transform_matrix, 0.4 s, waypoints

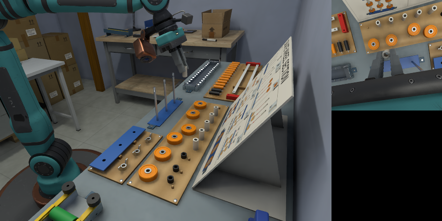R 613 225 172, 38 -1 -93, -3 -100 0, 15. Camera 869 -404 397, -41 77 -49, 90 43 -6
matrix: 0.925 -0.032 0.380 0.613 -0.031 -0.999 -0.008 0.225 0.380 -0.004 -0.925 0.172; gripper: 0.015

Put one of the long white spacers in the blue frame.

matrix: 0.926 -0.032 0.376 0.538 -0.031 -0.999 -0.009 0.215 0.376 -0.004 -0.927 0.165; gripper: 0.007
